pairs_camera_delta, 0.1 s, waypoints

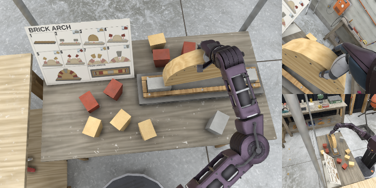R 230 -134 919, 3 31 95, -20 -93 31, 49, tips 13 9 105, 18 70 105, 3 70 106, -11 70 102, -23 71 92. Base. Camera 1873, 0 -32 -95

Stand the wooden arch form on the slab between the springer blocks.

position x=+18 y=+0 z=-1 rotation rx=+0.4 ry=+1.1 rz=+2.4 grip=-15 thumb thumb_x=+2 thumb_y=+44 thumb_z=-16 index index_x=-1 index_y=-26 index_z=-6 middle middle_x=+1 middle_y=-15 middle_z=-3 ring ring_x=+0 ring_y=-6 ring_z=-1 little little_x=+0 little_y=+0 little_z=+0 | base forward=+0 left=+0 turn_left=+0.0
